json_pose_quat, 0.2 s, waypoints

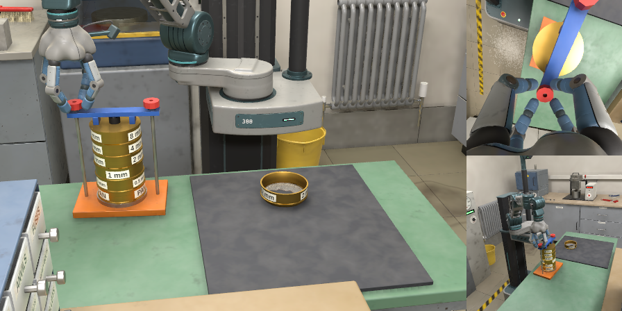R 403 -413 249, 0 0 -100, 88 -48 0, 39, tips 0 -29 157, 29 0 157, 0 29 157, -29 0 157. Base. Camera 1612 -211 707, -89 10 -45, 11 99 0
{"arm": {"position": [0.403, -0.413, 0.249], "rotation": [0.000, 0.859, 0.512, 0.002], "gripper": 0.039, "thumb": [0.000, -0.029, 0.157], "index": [0.029, 0.000, 0.157], "middle": [0.000, 0.029, 0.157], "ring": [-0.029, 0.000, 0.157]}, "base": [0.000, 0.000, 0.000]}

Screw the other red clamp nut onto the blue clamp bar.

{"arm": {"position": [0.404, -0.413, 0.248], "rotation": [0.000, 0.703, 0.711, 0.002]}}
